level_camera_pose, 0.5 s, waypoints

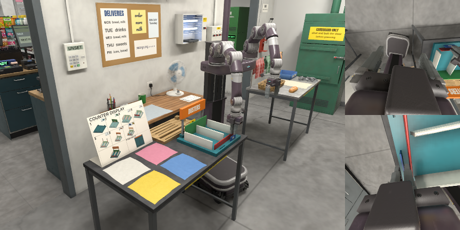R 411 752 1540, 0 100 -1, -76 0 65, 12. L 698 539 1697, 0 100 0, -83 0 -56, 94. Base. Camera 832, 0 37 93, 100 1 0
R603688635500600499424500565012 L674635674500600500417500444094 B500500500

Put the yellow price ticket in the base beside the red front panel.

R603684635500600500424500565012
